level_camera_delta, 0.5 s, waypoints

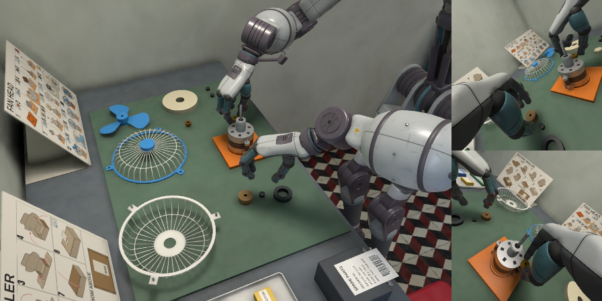R 12 735 954, 1 100 0, -77 0 -64, 10, tips 21 36 153, 24 78 155, 9 54 93. L 87 741 710, -20 98 4, 96 21 -17, 44, tips 21 -26 153, 34 -90 154, 9 -90 154. Base. Camera 844, -1 68 73, 100 2 0

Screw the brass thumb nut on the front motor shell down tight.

R501499500500574500490t503527492i504475491m500499492 L500500500500500500499t500500500m500500500 B500500500
